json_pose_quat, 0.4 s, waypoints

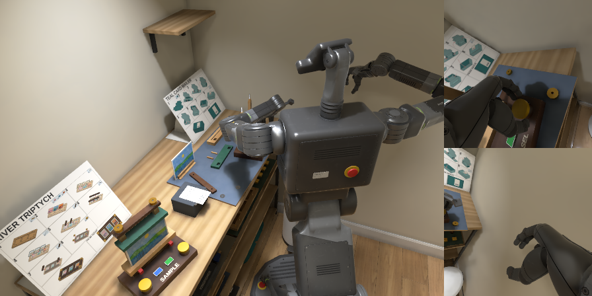R 461 -291 1177, 25 5 -97, 94 20 26, 46, tips 15 16 124, 24 77 125, 7 78 126, -10 40 66, -21 39 60. L 598 67 916, 0 1 -100, -94 -35 -1, 49, tips 15 -15 124, 24 -79 125, 6 -79 125, -10 -41 60, -22 -40 54. Base. Camera -827 375 1860, 80 -3 -59, -9 -99 -7
{"right": {"position": [0.461, -0.291, 1.177], "rotation": [0.083, 0.624, 0.770, 0.102], "gripper": 0.046, "thumb": [0.015, 0.016, 0.124], "index": [0.024, 0.077, 0.125], "middle": [0.007, 0.078, 0.126], "ring": [-0.010, 0.040, 0.066], "little": [-0.021, 0.039, 0.060]}, "left": {"position": [0.598, 0.067, 0.916], "rotation": [0.006, -0.821, 0.571, 0.001], "gripper": 0.049, "thumb": [0.015, -0.015, 0.124], "index": [0.024, -0.079, 0.125], "middle": [0.006, -0.079, 0.125], "ring": [-0.010, -0.041, 0.060], "little": [-0.022, -0.040, 0.054]}, "base": [0.000, 0.000, 0.000]}

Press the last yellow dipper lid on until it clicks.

{"right": {"position": [0.460, -0.290, 1.177], "middle": [0.007, 0.078, 0.125], "little": [-0.022, 0.039, 0.059]}, "left": {"position": [0.598, 0.067, 0.922], "gripper": 0.050, "ring": [-0.010, -0.041, 0.063], "little": [-0.021, -0.040, 0.057]}}
